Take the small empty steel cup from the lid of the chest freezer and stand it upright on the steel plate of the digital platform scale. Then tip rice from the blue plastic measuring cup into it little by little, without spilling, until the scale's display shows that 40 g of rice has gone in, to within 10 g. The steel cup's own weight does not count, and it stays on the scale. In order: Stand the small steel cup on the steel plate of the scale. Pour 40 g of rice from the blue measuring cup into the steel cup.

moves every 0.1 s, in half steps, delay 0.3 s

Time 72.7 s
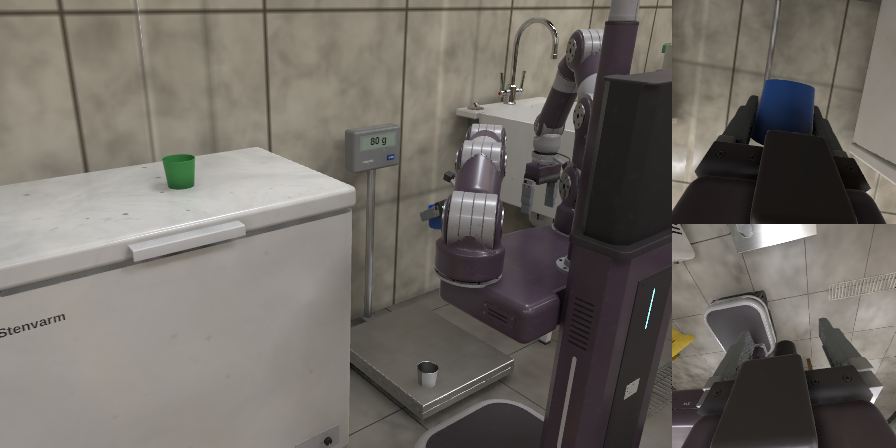C521 R642632631499600500582501557094e642522585 L575650671456550575414500450071e587574579

R500536497e500538500 L500534497e500538500
R499538498e500540503 L500538497e500542500
R499538498e500540503 L499540498e500542500
R499538498e501540502 L499536498e500540500
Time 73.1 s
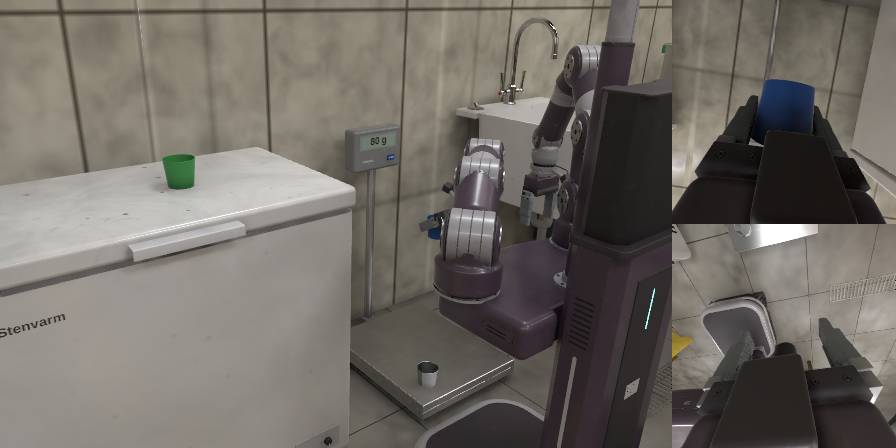C521 R642640631499600500582501557094e642531585 L575658671456550575414500450071e587582579

R500536497e500540500 L500534497e500538500
R500536497e500540500 L500536497e500538500
R499536498e500538500 L499536498e500540500
R499536498e500538500 L499536498e500540500
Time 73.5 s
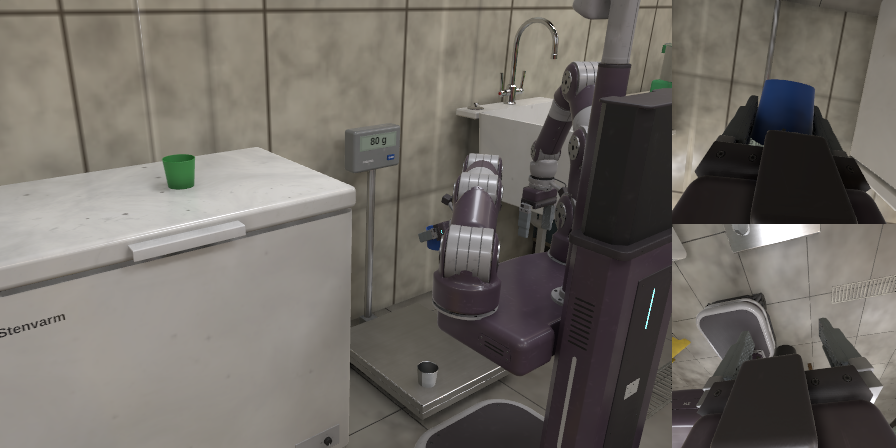C521 R642649631499600500582501557094e642539586 L575667671456550575414500450071e587591579

R499536498e500538500 L500534500e500538500
R500536497e500538500 L502534499e501538502
R500536497e501538502 L500536497e500538500
R499534498e501538502 L499536498e500538500
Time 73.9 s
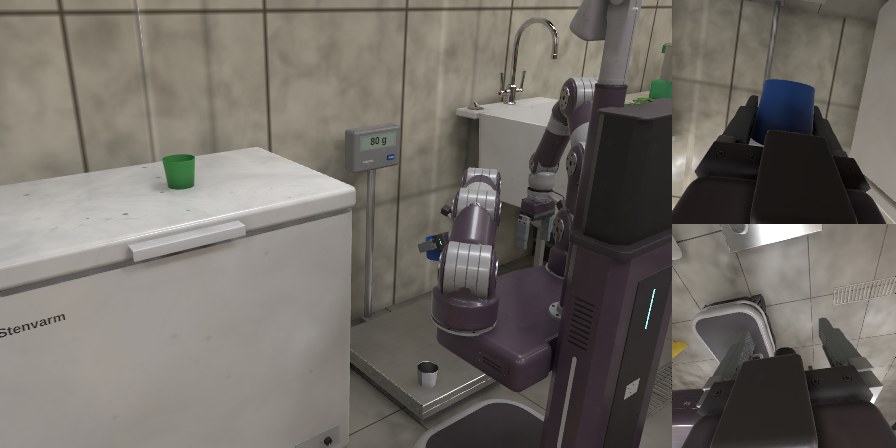C521 R642658631499600500582501557094e642548585 L575676671456550575414500450071e587600579

R499534498e500538500 L499534498e500536500
R499534498e500538500 L500534497e500536500
R500534500e500538500 L500532497e500536500
R500536500e501538502 L499534498e500538500
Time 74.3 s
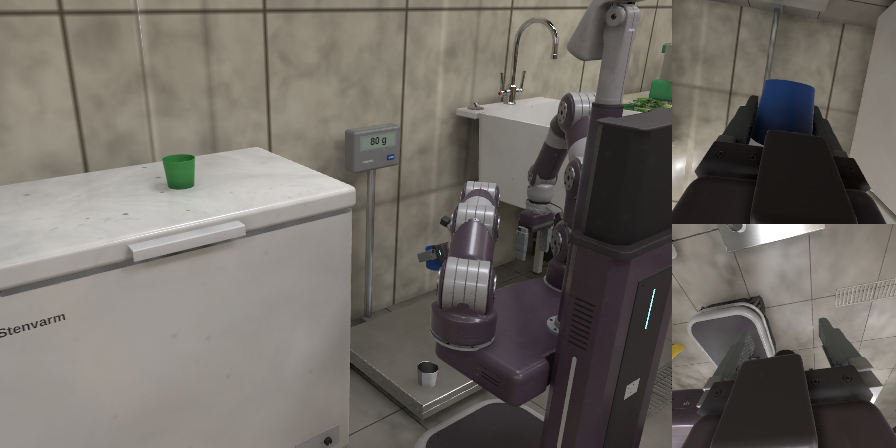C521 R642666631499600500582501557094e642556585 L575684671456550575414500450071e587608579

R500538497e500538503 L499538498e500540500
R500536497e500536500 L499536498e500538500
R499534498e500538500 L502534499e500538500
R499534498e500538500 L502534499e500538500
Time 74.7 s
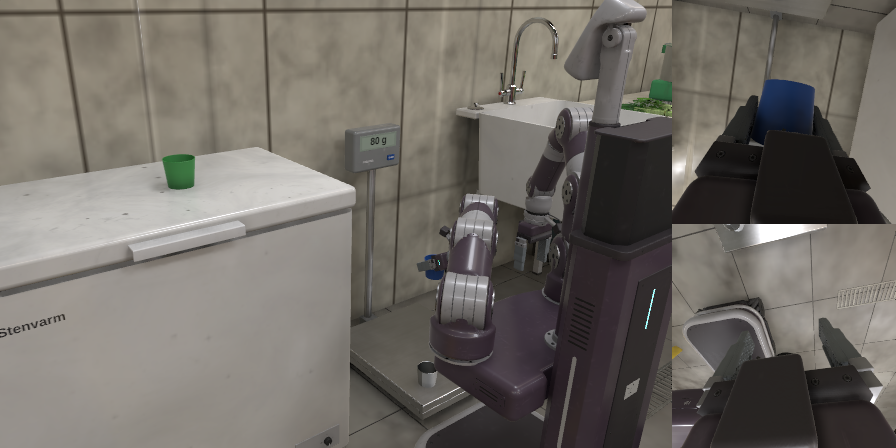C521 R642675631499600500582501557094e642565585 L575693671456550575414500450071e587616579

R499536498e501538502 L499536498e500538500
R500534497e501538502 L499534498e500536500
R502534499e500536500 L499532498e500536500
R500534500e501538502 L500534497e500538500
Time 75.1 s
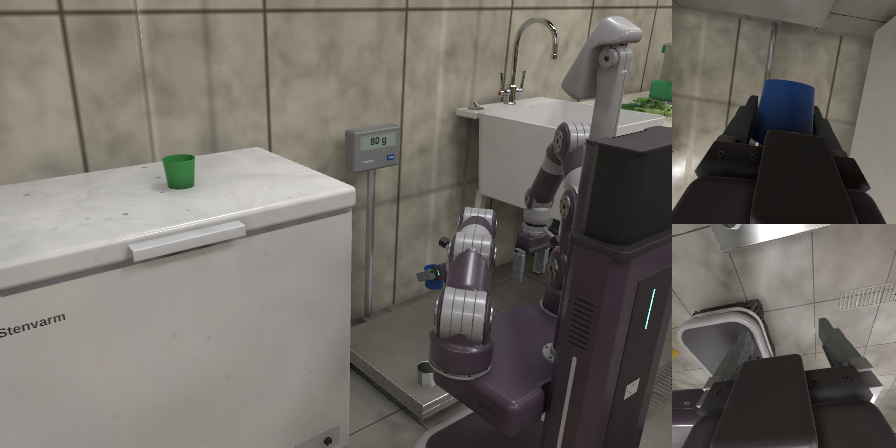C521 R642683631499600500582501557094e642573585 L575701671456550575414500450071e587625579

R499534498e500538500 L500534500e500538500
R499536498e500538500 L500534500e500538500
R499534498e500538500 L499532498e500536500
R499528498e500536497 L500528497e499532498
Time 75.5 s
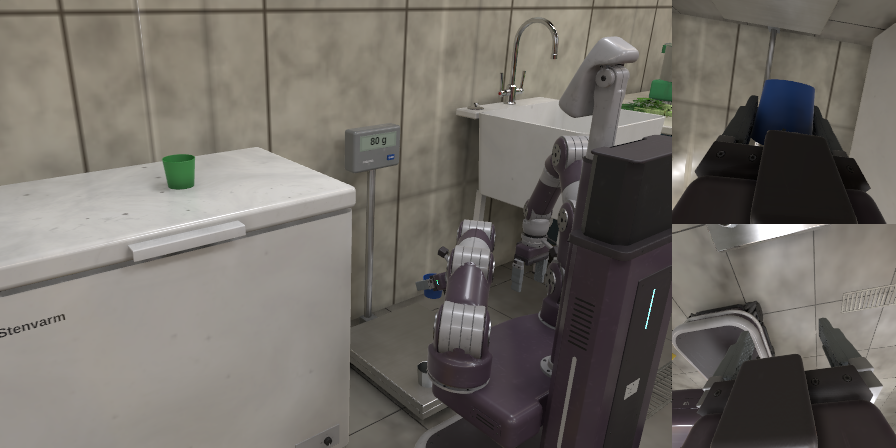C521 R642691631499600500582501557094e642582585 L575709671456550575414500450071e587633579

R502522499e500532493 L500522497e499528498
R502516499e500524497 L500516500e500520500
R499510498e500512500 L500508500e500512500
hold
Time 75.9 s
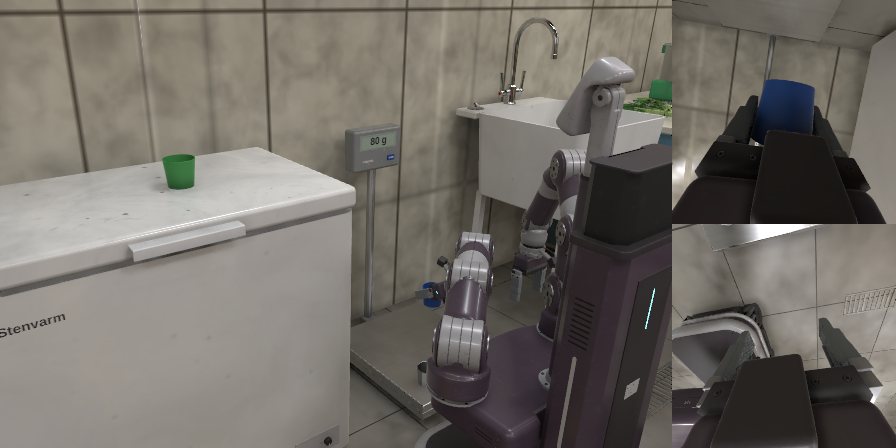C521 R642699631499600500582501557094e642590585 L575717671456550575414500450071e587641579

hold
hold
hold
R499502498 L500500500
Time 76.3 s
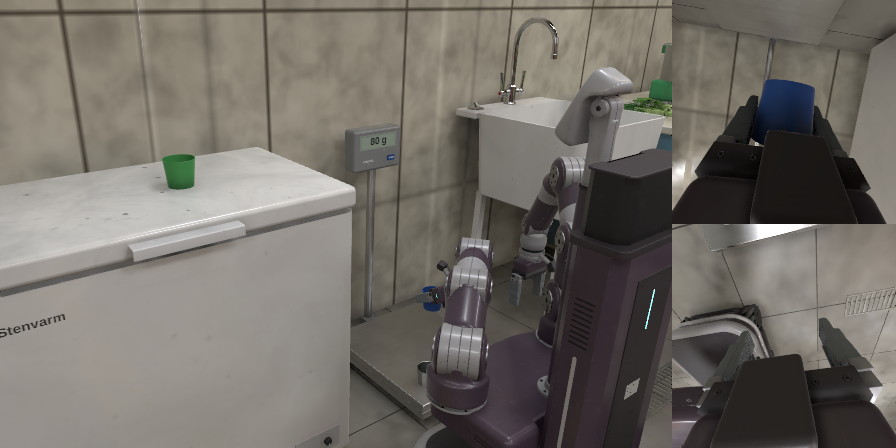C521 R642701631499600500582501557094e642593584 L575720671456550575414500450071e587644579

R499510498e501512502 L499508498e500512500
R502522499e500524500 L499522498e500524500
R502532499e501534502 L500534500e501534502
R500542500e500538507 L502542499e501542502
R499544498e500540507 L500544497e500544500
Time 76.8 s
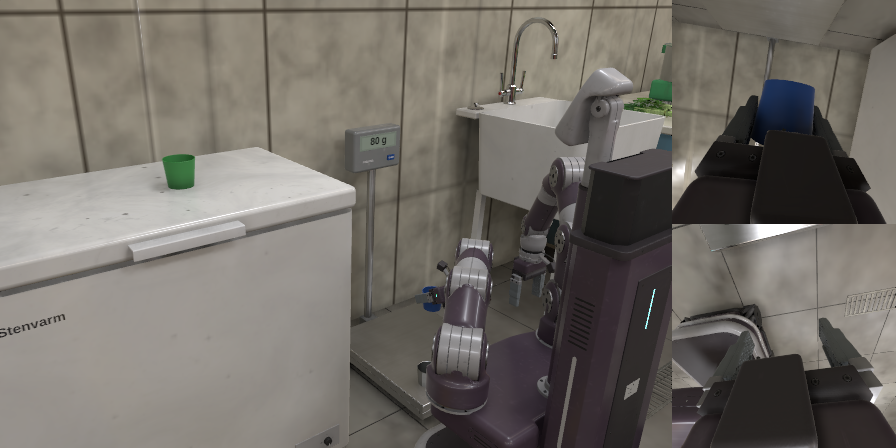C521 R641703631499600500582501557094e642594584 L575721671456550575414500450071e587645579

R499538498e500538503 L499538498e500540500
R500532500e500536500 L499532498e500534500
R500534500e501536502 L500532500e500536500
R499534498e500536500 L500534500e500536500
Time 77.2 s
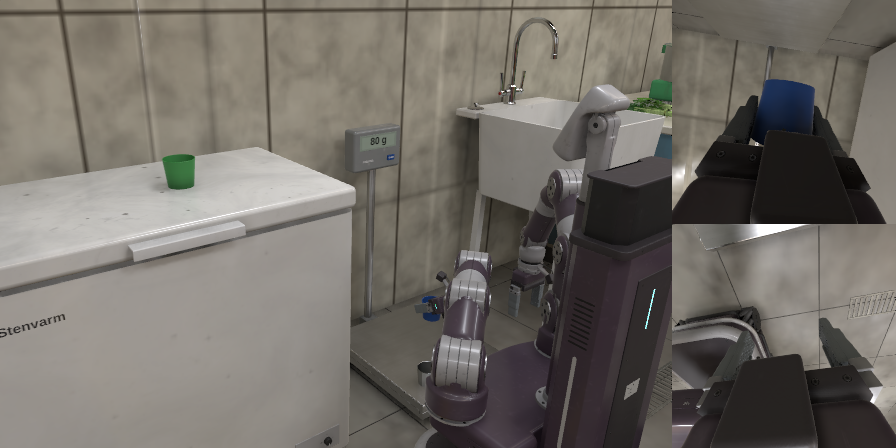C521 R642712631499600500582501557094e642602585 L575730671456550575414500450071e587654579

R499532498e500536500 L500532497e500536500
R500532500e500534500 L500530497e499534498
R502534499e501536502 L500534500e500536500
R500534497e500536500 L500534500e501536502
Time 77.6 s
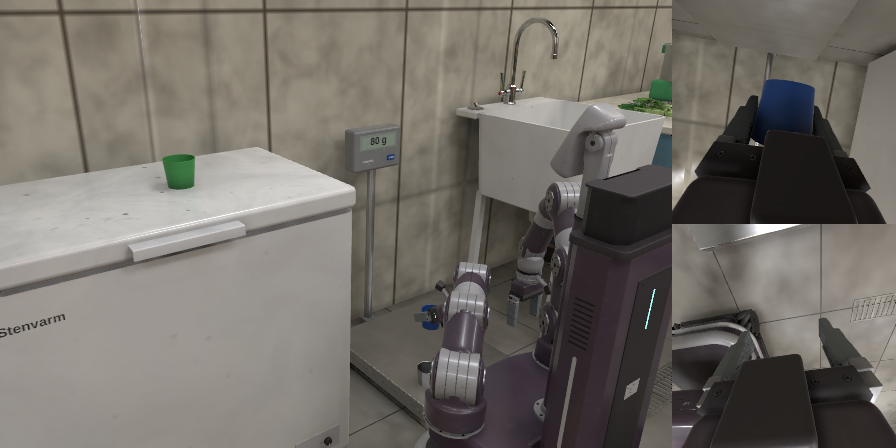C521 R642720631499600500582501557094e642610585 L575738671456550575414500450071e587662579

R499532498e500534500 L499530498e500534500
R500532500e500534500 L500530500e500534500
R500532500e500536500 L500532500e500536500
R499532498e500536500 L500534497e500536500
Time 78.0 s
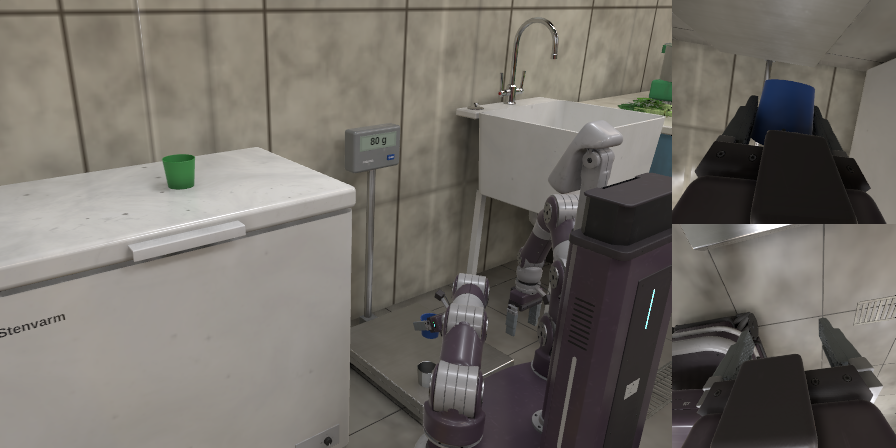C521 R642728631499600500582501557094e642618585 L575746671456550575414500449071e587670579

R499532498e500534500 L500532497e500534500
R500532500e500534500 L500530500e500534500
R500526500e499534496 L500524500e499530498
R500514500e501524492 L500514500e499520498
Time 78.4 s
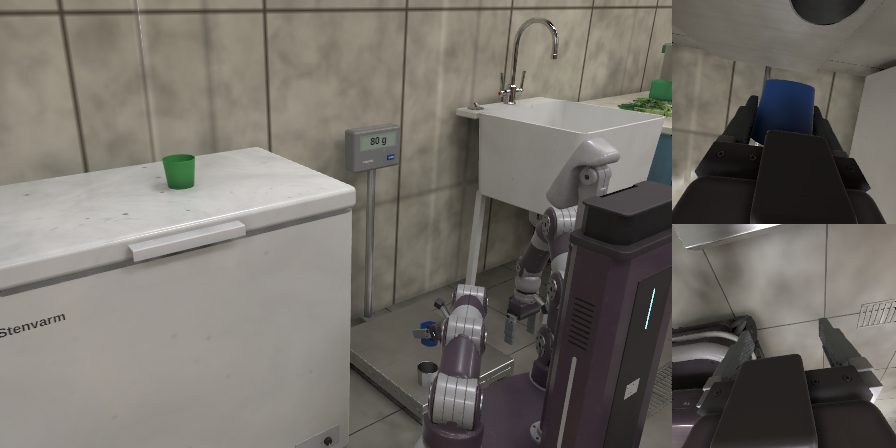C521 R642735631499600500582501557094e642626585 L575754671456550575414500450071e587678579

hold
hold
hold
hold
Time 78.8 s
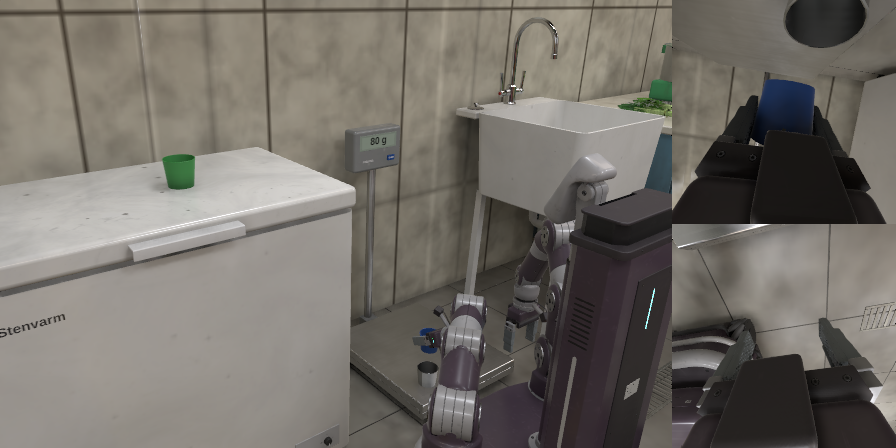C521 R642741631499600500582501557094e642633584 L575760671456550575414500450071e587684579

hold
L496502488497498495500
L491504477489496488500
L488506469485492482500
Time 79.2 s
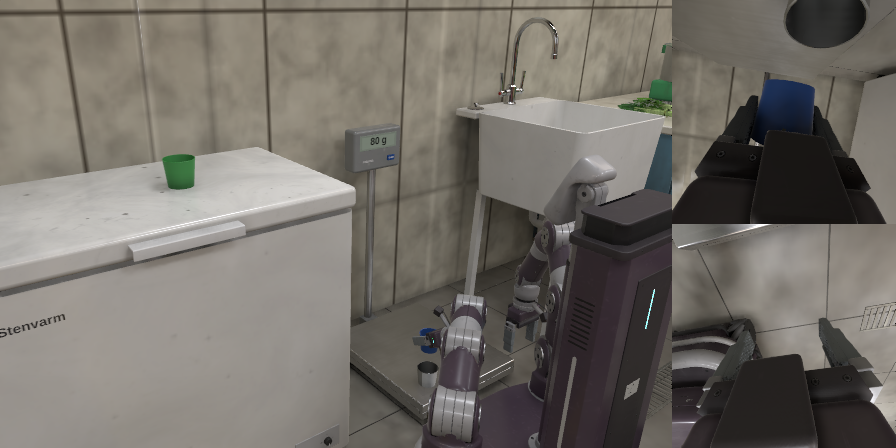C521 R642741631499600500582501557094e642633584 L575759671456550575414500450071e587684579

L486510463482490478500
L485510462482486474500
L488510462480484472500
L492510464483484473500
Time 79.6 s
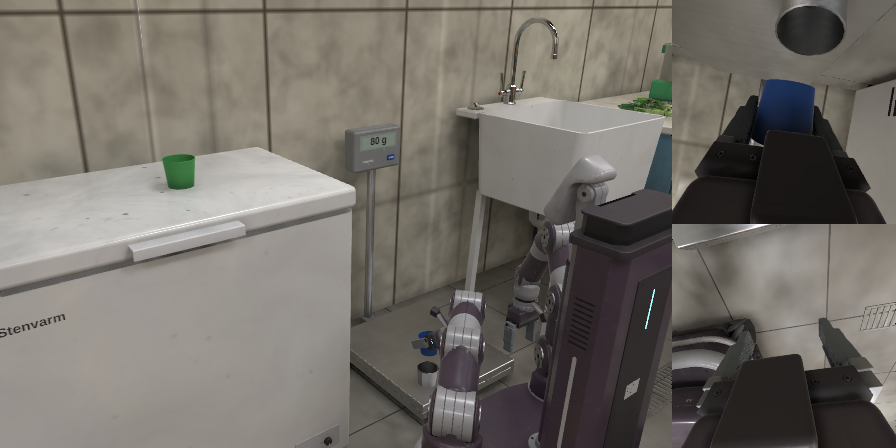C521 R642741631499600500582501557094e642633584 L574761667459558570415504447071e585679578

L495508469485482472500
L500506476488480472500
L503506483490478472500
L509506491494474475500
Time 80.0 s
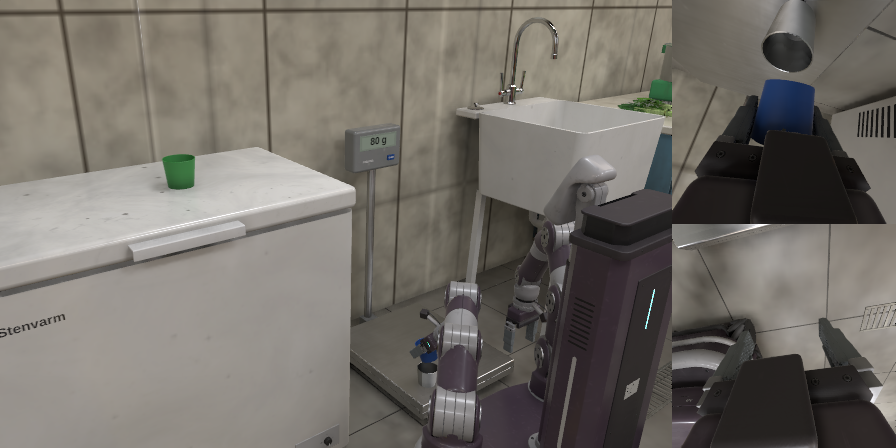C521 R642741631499600500582501557094e642633584 L572764659465574557423512437071e581673577

L513504498497472478500
L519500509500470483500
L521500517502468486500
L525500522505468487500
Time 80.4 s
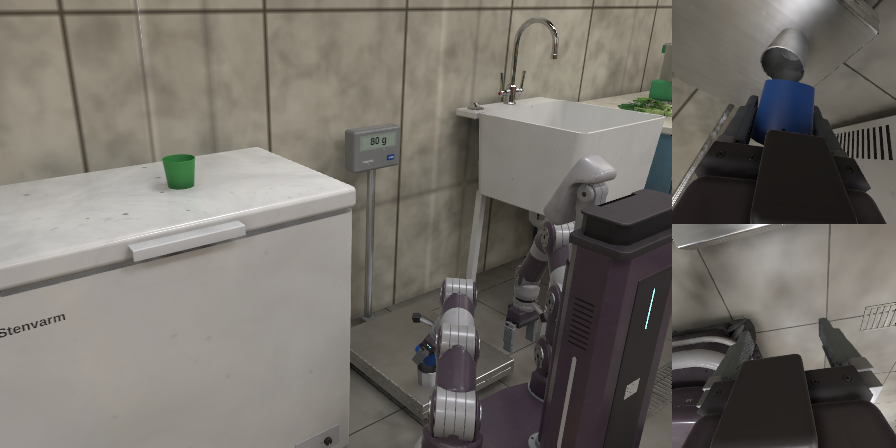C521 R642741631499600500582501557094e642633584 L572766655473584546439522424071e579671577

L524500524506468488500
L524504524508466490500
L524508524509468489500
L522514521508472487500
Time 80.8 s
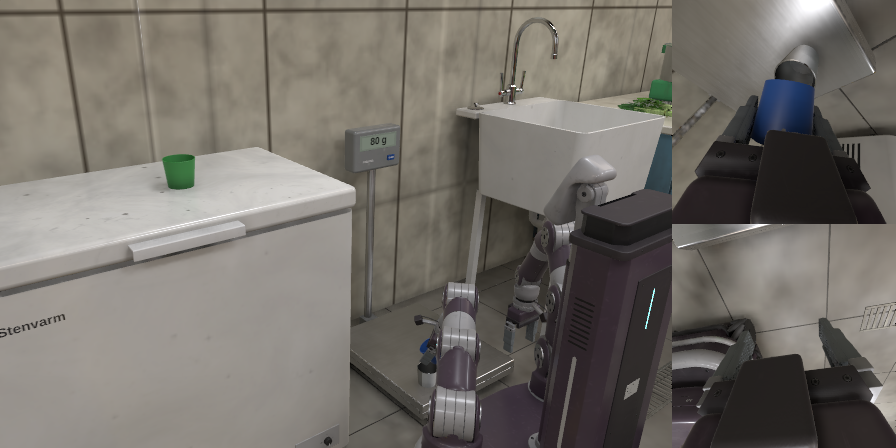C521 R642741631499600500582501557094e642633584 L577766658473587541462529412071e581676580

L518518519508478487500
L514520512508486487500
L507518507506494488500
L501510502504498492500
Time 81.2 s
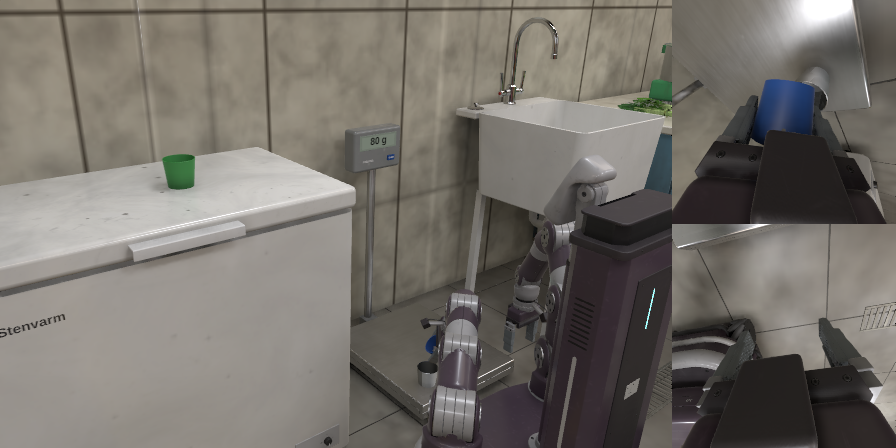C521 R642741631499600500582501557094e642633584 L582769664471588538487536408071e584686582

hold
hold
L500496500
hold
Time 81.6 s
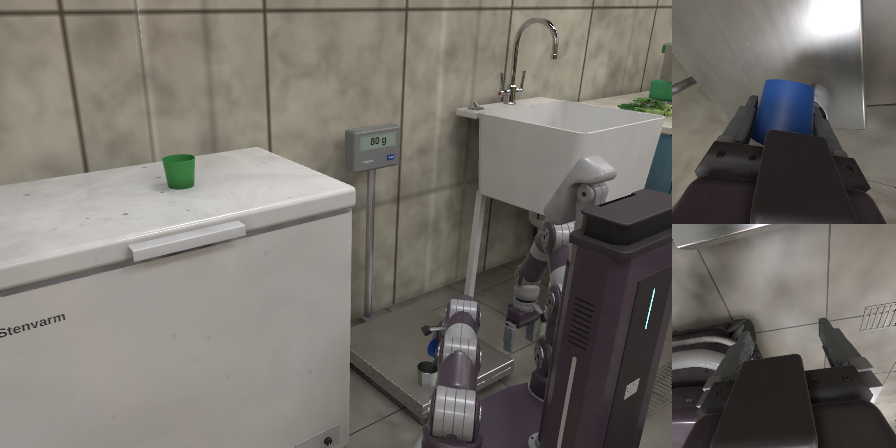C521 R642741631499600500582501557094e642633584 L584773666476588540497541409071e584689583

hold
hold
L506498498505500487500
L512500496510500473500
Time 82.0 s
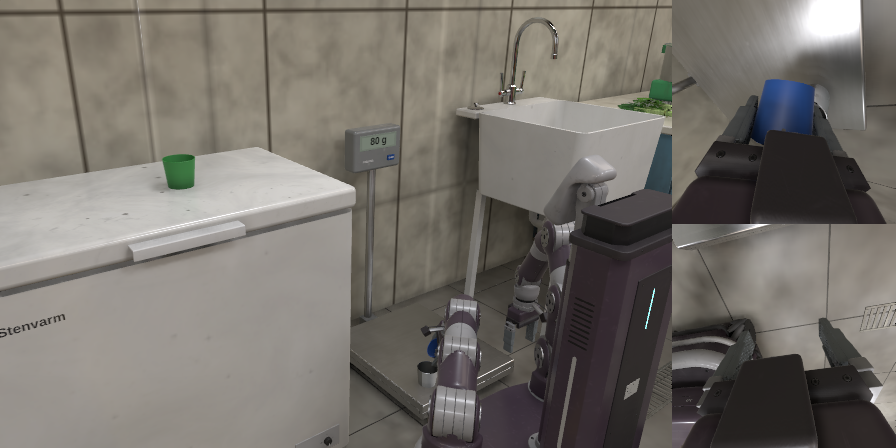C521 R642741631499600500582501557094e642633584 L584773666476588540497541409071e584689583

L509500496511500468500
L506498498510500466500
L503498498510500466500
L500498497511500468500
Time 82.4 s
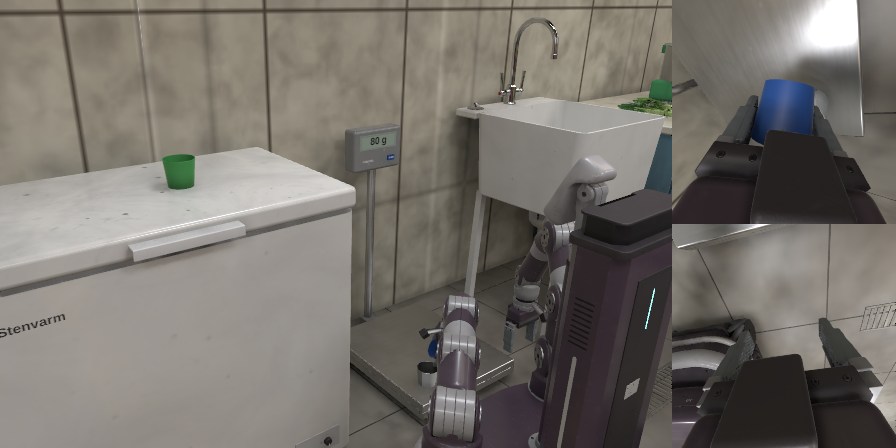C521 R642741631499600500582501557094e642633584 L585773665484588544501545411071e582686582

L499496498511500470500
L497496500509500474500
L497496502508500480500
hold
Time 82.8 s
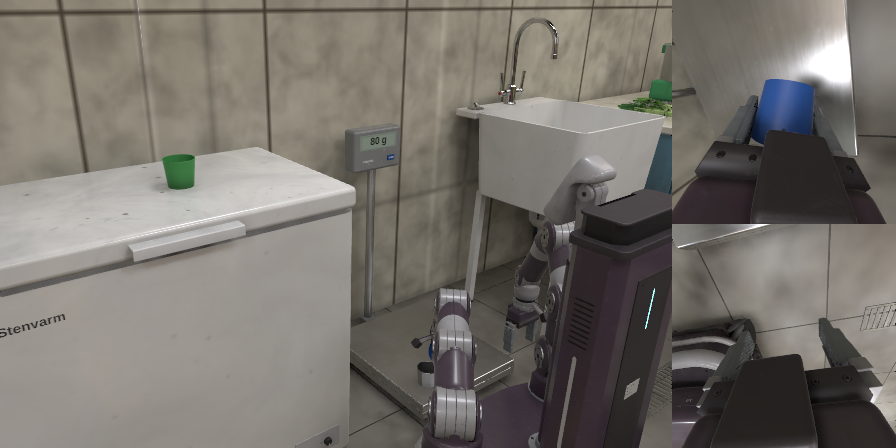C521 R642741631499600500582501557094e642633584 L587773665506586551513550414071e576680582

hold
L499498498
hold
hold
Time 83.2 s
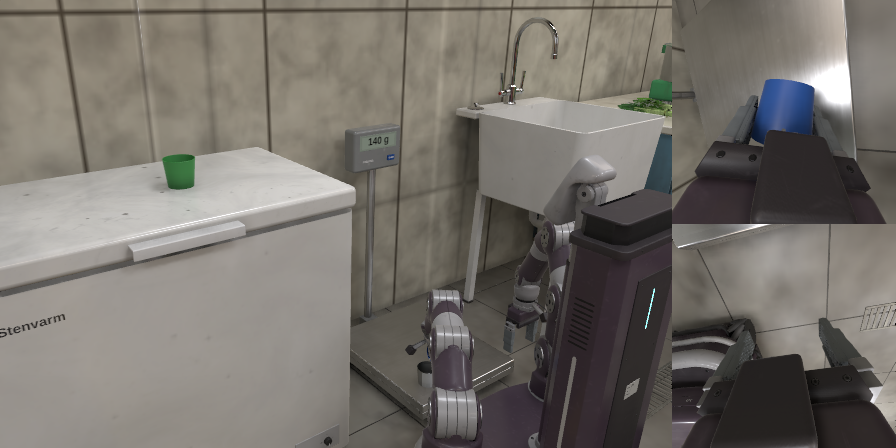C521 R642741631499600500582501557094e642633584 L586773665518581556520552417071e571681581

hold
hold
hold
L502498499504502488500
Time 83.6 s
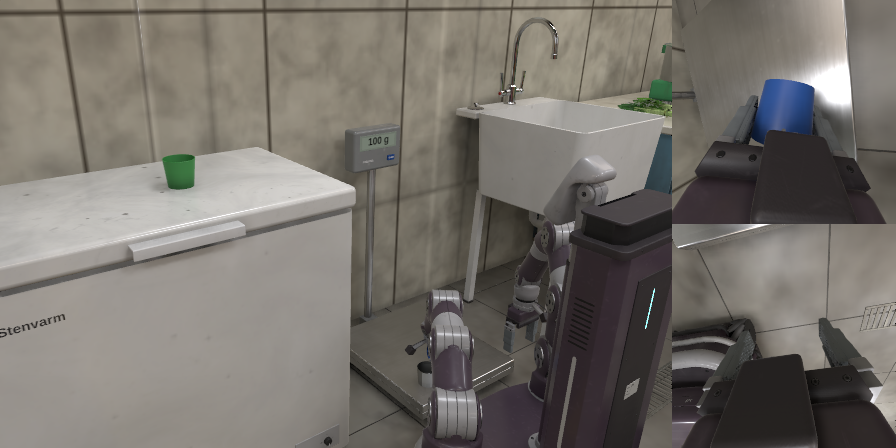C521 R642741631499600500582501557094e642633584 L586773665518581556520552417071e571681581

L502496499507504475500
L502494499506502481500
L500496500
L500498500502500499500
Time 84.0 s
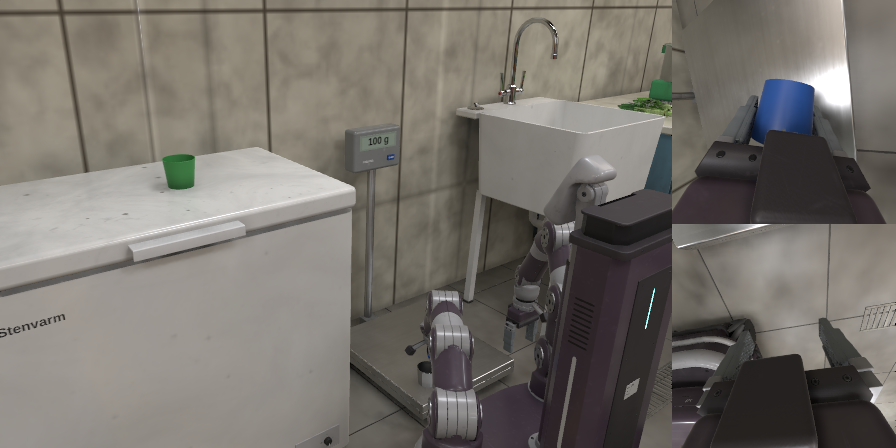C521 R642741631499600500582501557094e642633584 L586773665521580556522552417071e570682580

hold
hold
hold
hold
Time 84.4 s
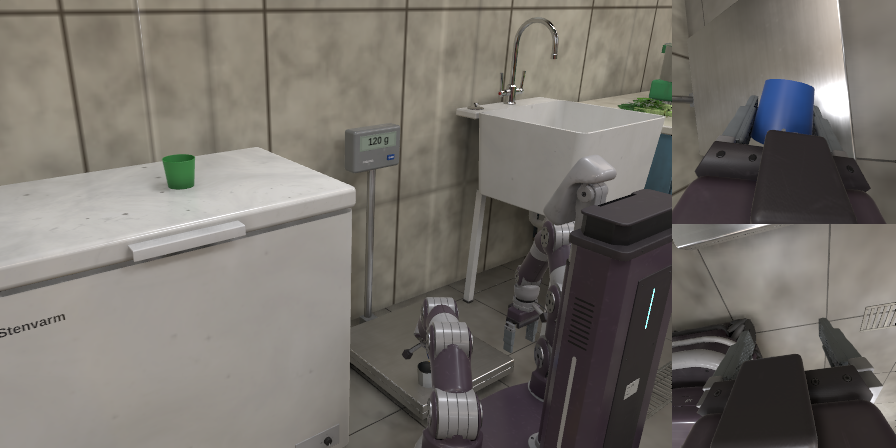C521 R642741631499600500582501557094e642633584 L586773665528576558525553419071e568685578

L500496500502500496500
L499494498503500490500
hold
hold
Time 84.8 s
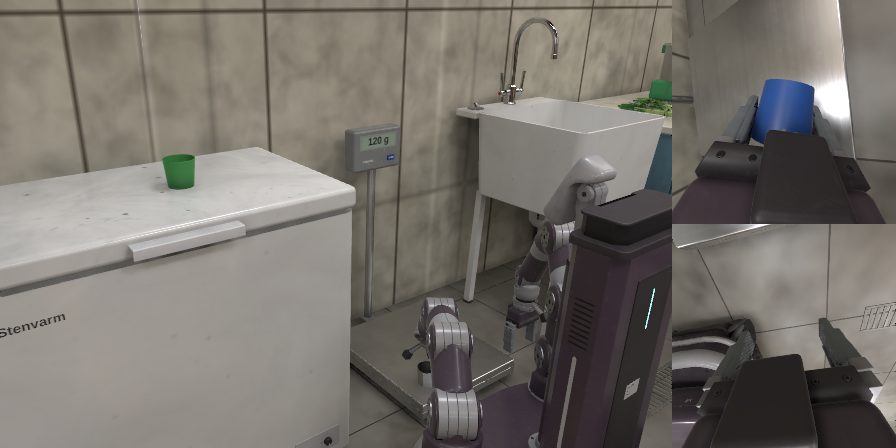C521 R642741631499600500582501557094e642633584 L586773665528576558525553419071e568685578

L500502500496500512500
L500502500491500526500
L502498499491500526500
L502498499493500522500
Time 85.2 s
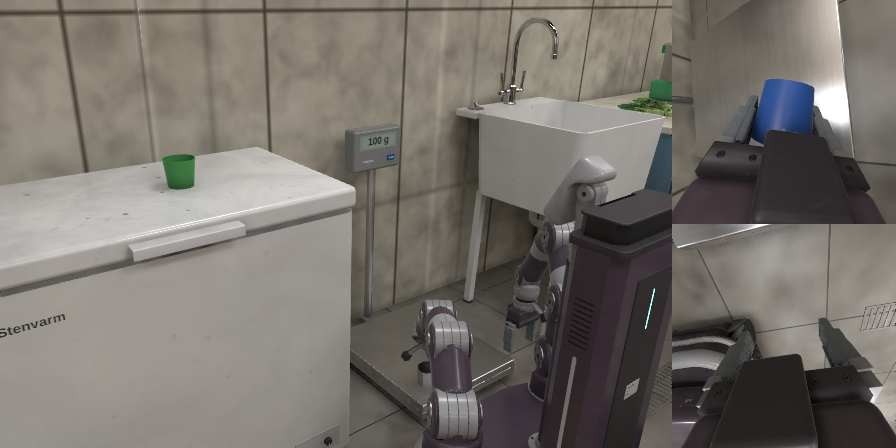C521 R642741631499600500582501557094e642633584 L586772665531574559527553420071e567686577

hold
L500496500
hold
hold
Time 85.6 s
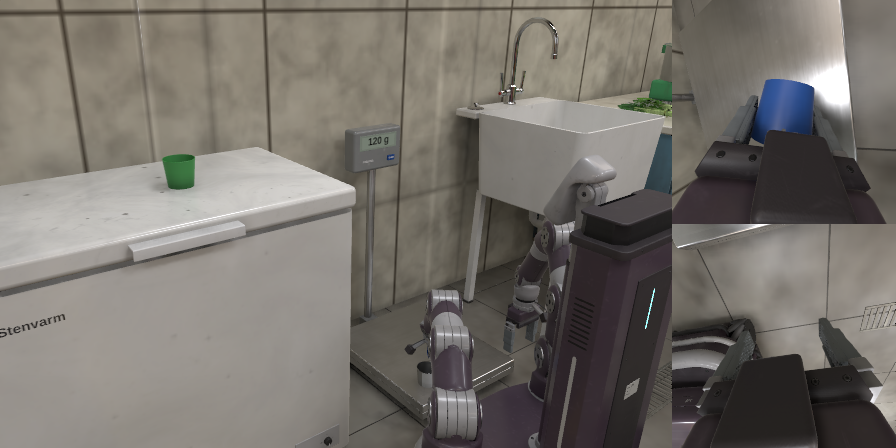C521 R642741631499600500582501557094e642633584 L586773665518582554518551416071e572680581

hold
L502494499496496498500
L502492499489490495500
L499498498484482494500
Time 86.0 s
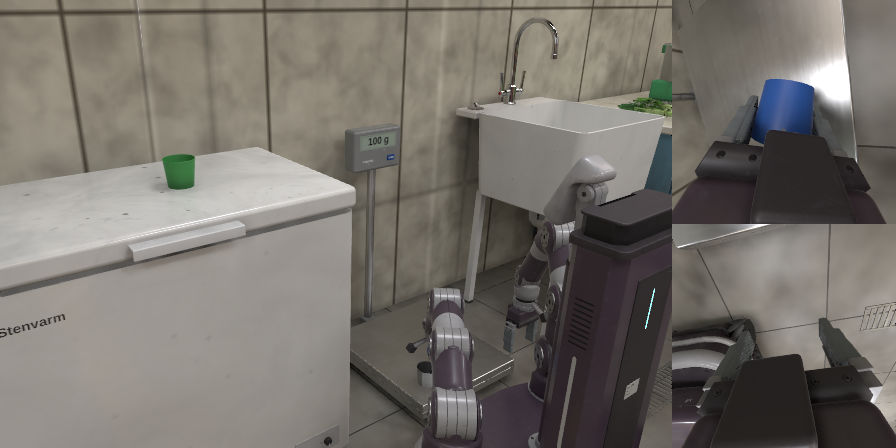C521 R642741631499600500582501557094e642633584 L586773665516583554517551416071e572680582

L497502500480478492500
L497502500479476491500
L497500500480478489500
L498498501488486494500
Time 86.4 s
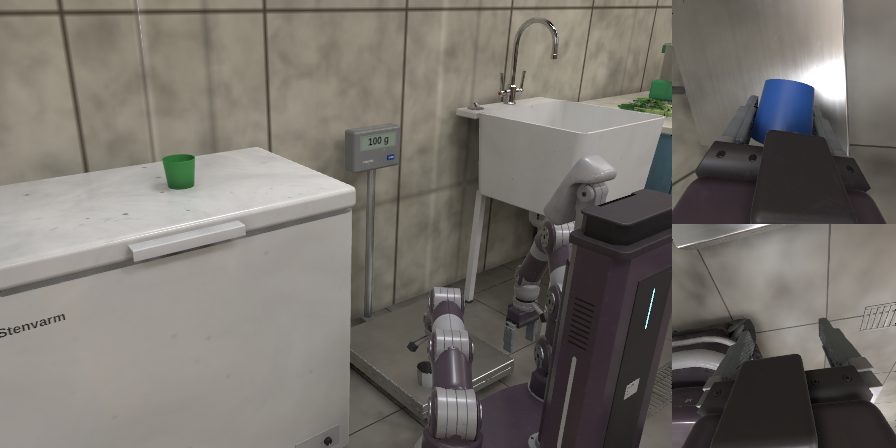C521 R642741631499600500582501557094e642633584 L586773665515586549525544414071e572680583

L500496500
hold
hold
hold
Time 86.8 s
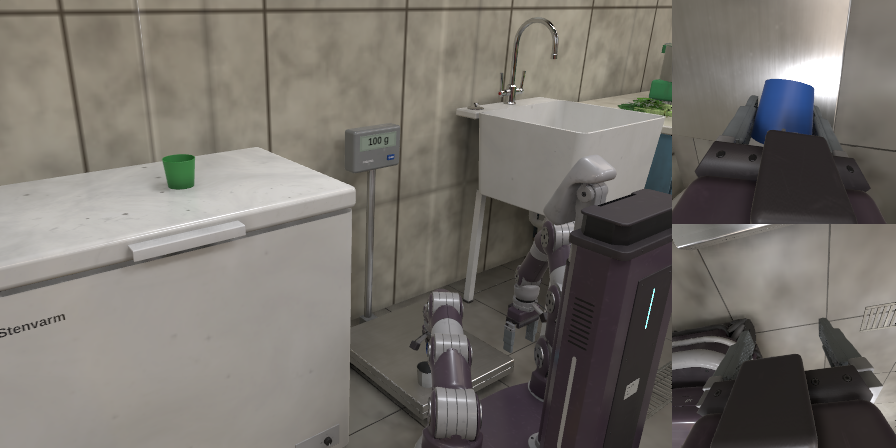C521 R642741631499600500582501557094e642633584 L586773665514591539541530414071e572684584

hold
L502498499508500487500
L502496499514500475500
L497494500515500472500
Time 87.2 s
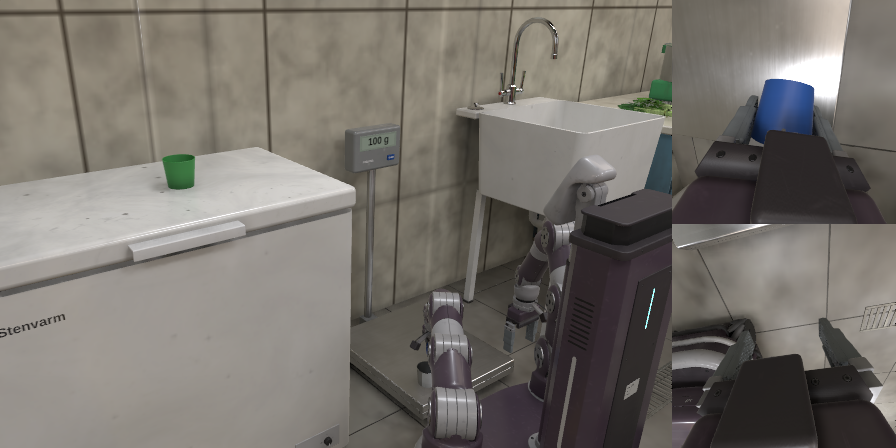C521 R642741631499600500582501557094e642633584 L586773665514591539541530414071e572684584

L496492498513500474500
L496492501510500483500
hold
hold
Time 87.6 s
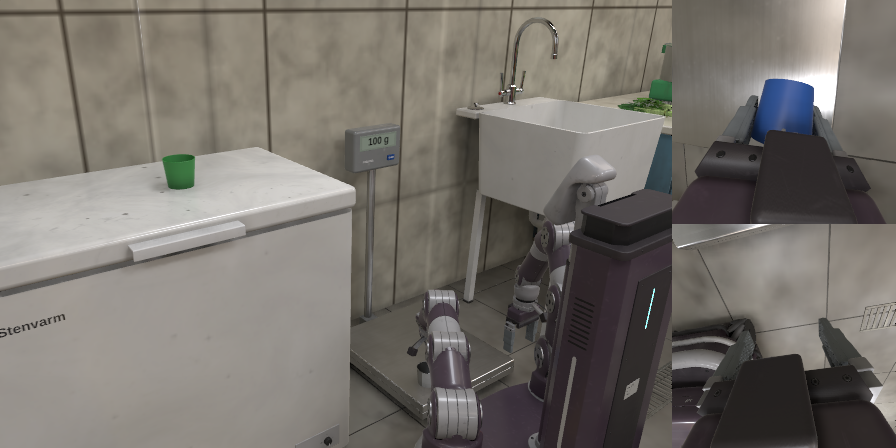C521 R642741631499600500582501557094e642633584 L586773665527585545545531416071e568682583

hold
hold
hold
hold
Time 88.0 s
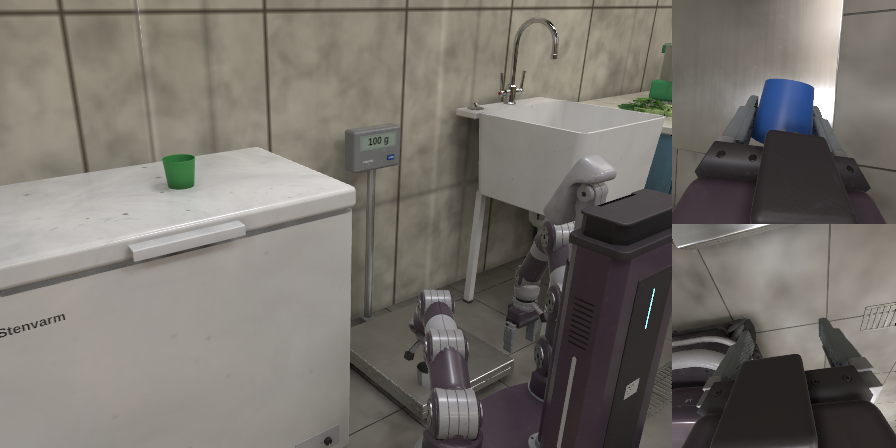C521 R642741631499600500582501557094e642633584 L586772665533581549547531417071e566682583

hold
hold
hold
hold
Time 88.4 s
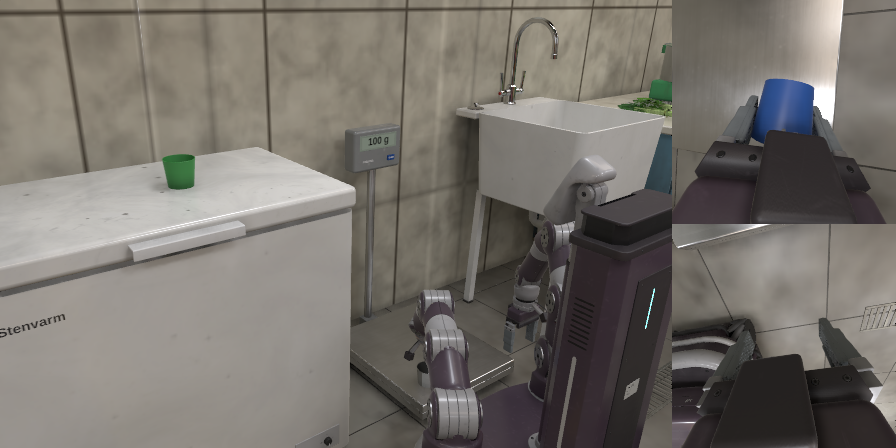C521 R642741631499600500582501557094e642633584 L586772665533581549547531417071e566682583

hold
hold
hold
hold
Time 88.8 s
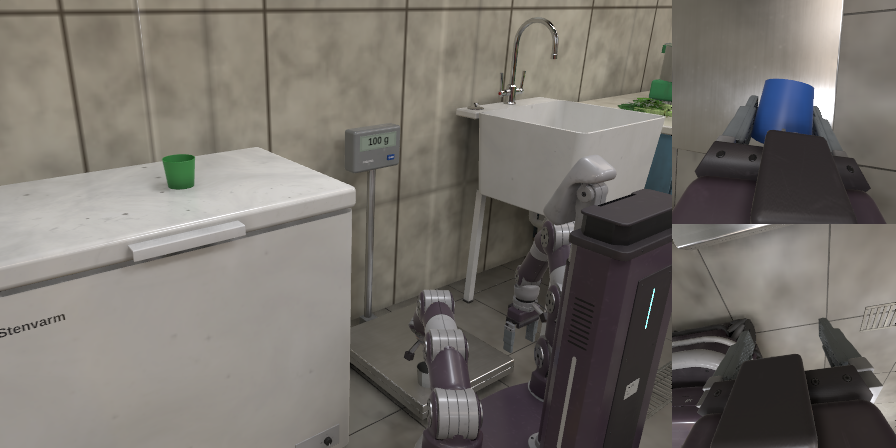C521 R642741631499600500582501557094e642633584 L586772665533581549547531417070e566682583

hold
L499494498504500492500
L499494498508498487500
L500494500508500490500
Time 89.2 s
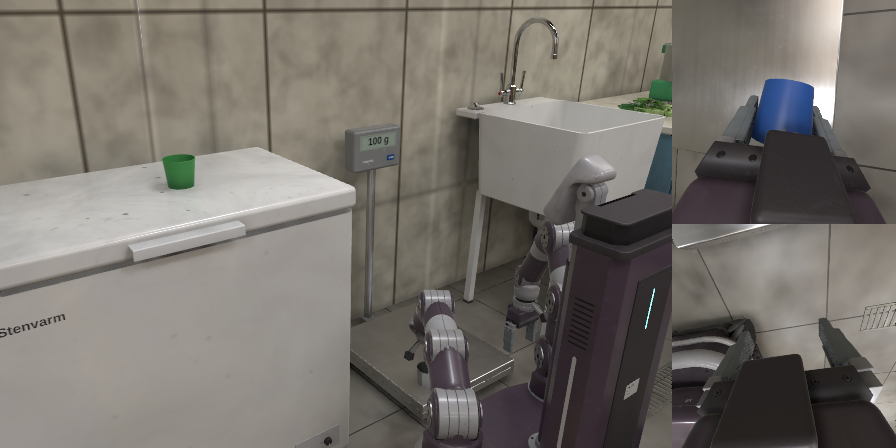C521 R642741631499600500582501557094e642633584 L586772665533581549547531417070e566682583

L500496500500500497500
L500500500492500510500
L502504499487500524500
L502504499487500524500
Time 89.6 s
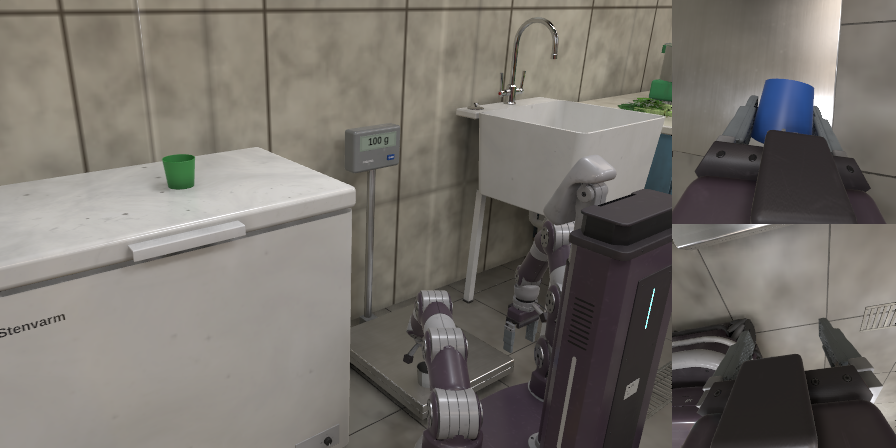C521 R642741631499600500582501557094e642633584 L586772665537577552549531419071e564682582

L500502500491500519500
L500498503496500512500
L498496501499500506500
hold
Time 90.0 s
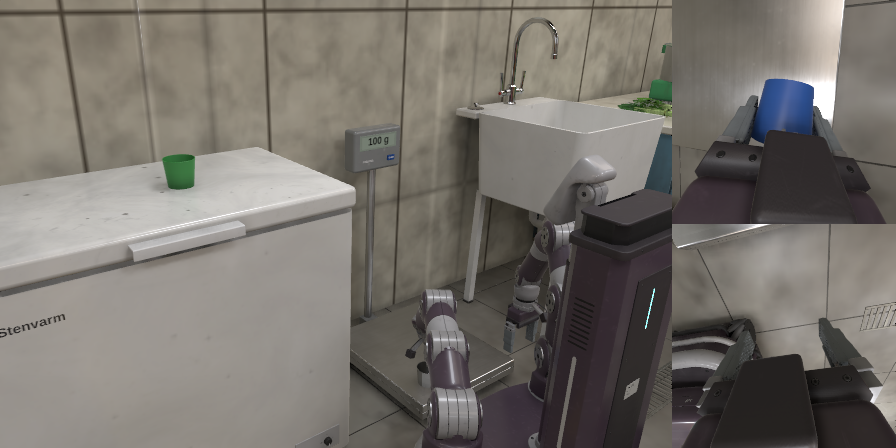C521 R642741631499600500582501557094e642633584 L586773665528585546545530416071e568682583

hold
L502498499
hold
L502498499500500497500
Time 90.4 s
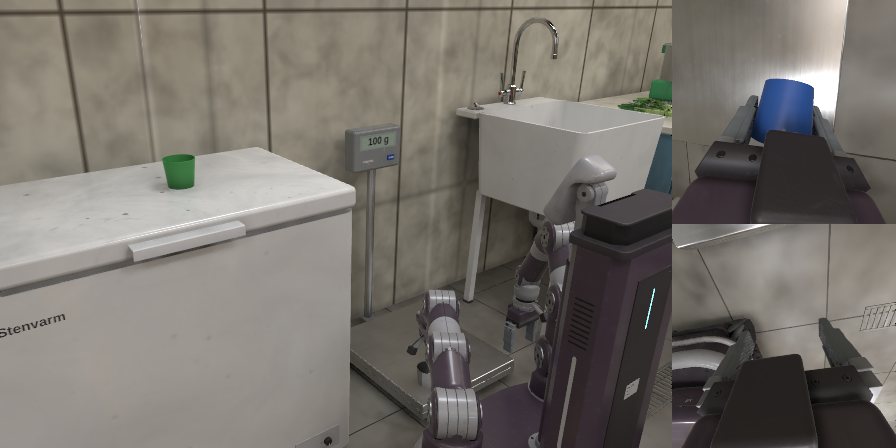C521 R642741631499600500582501557094e642633584 L586773665523587544544531416071e569682584

L500494497507500485500
L499492498513500476500
L497490500516500471500
L497488500516500471500
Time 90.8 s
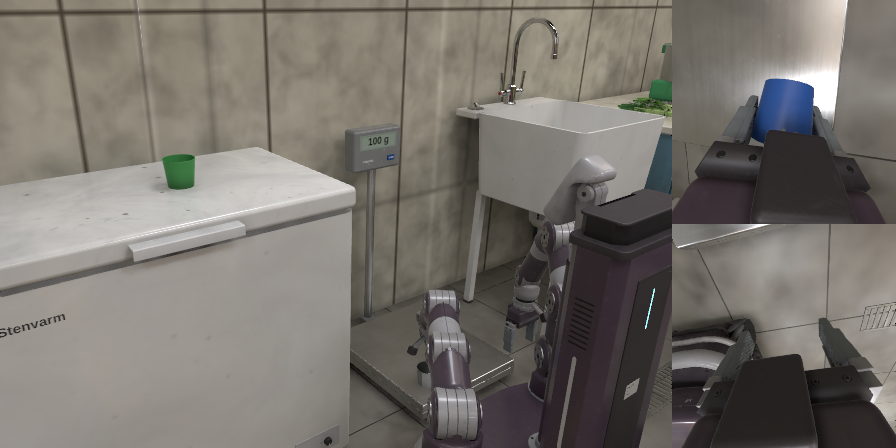C521 R642741631499600500582501557094e642633584 L586773665523587544544531416071e569683584

L496490501512500482500
L497496500503500498500
L502502499494500512500
L503504500486500522500
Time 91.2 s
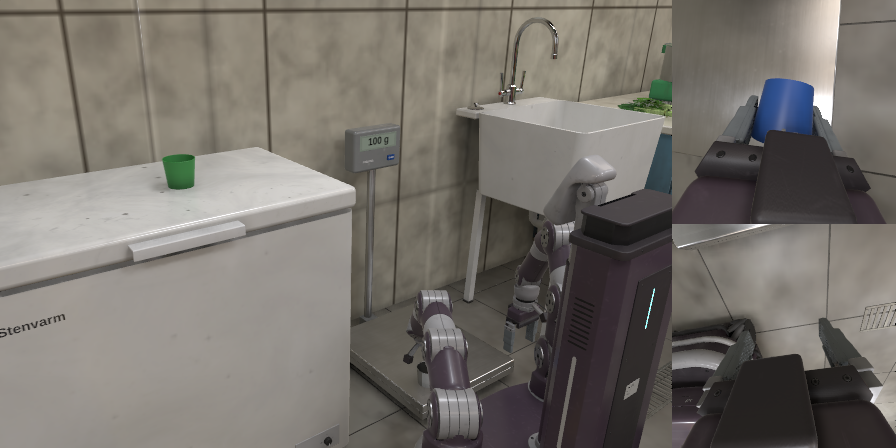C521 R642741631499600500582501557094e642633584 L586772665539575553550530419071e564682583

L501502502487500524500
L501500502491500519500
L498498501495498511500
hold
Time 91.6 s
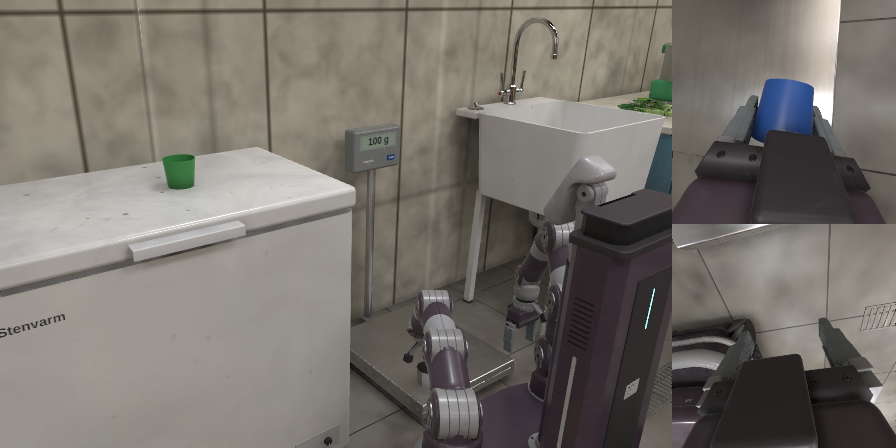C521 R642741631499600500582501557094e642633584 L586773665534580549548530418071e565682583

L500496500501500502500
hold
L502498499
hold
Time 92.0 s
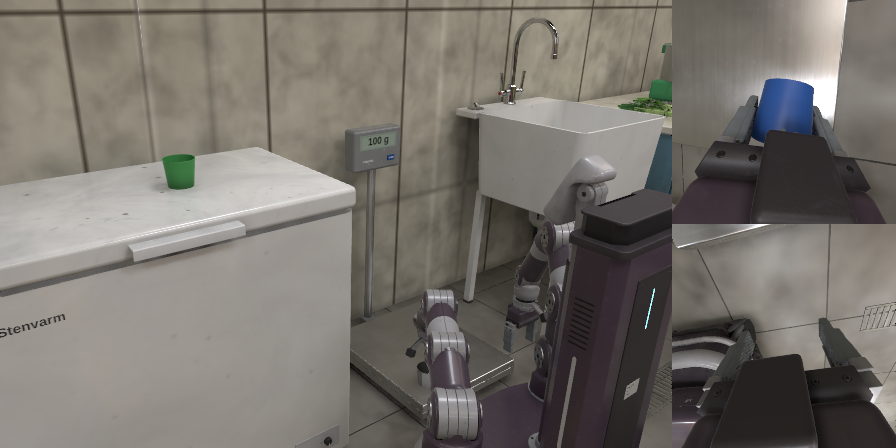C521 R642741631499600500582501557094e642633584 L586773665527585546546531417071e568682583

hold
L499494498506500488500
L499490498513500476500
L498490497515500472500
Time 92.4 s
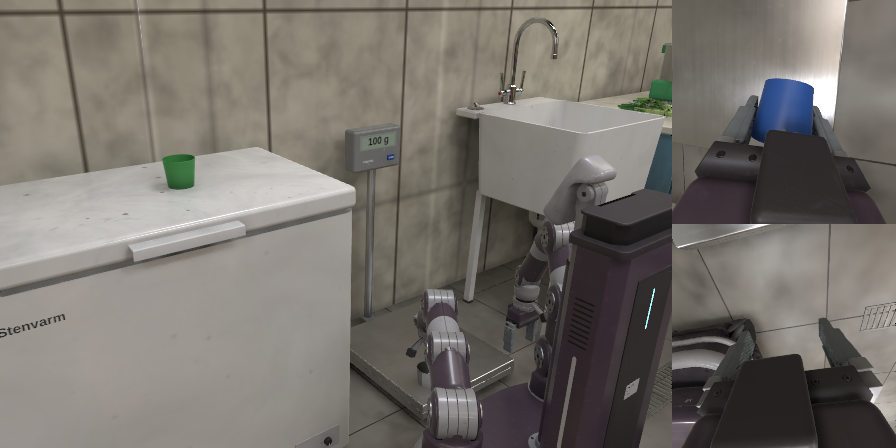C521 R642741631499600500582501557094e642633584 L586773665526585546545531417071e568682583

L496490498516500474500
L496492501510500483500
L498496501502500496500
L502502499494500512500
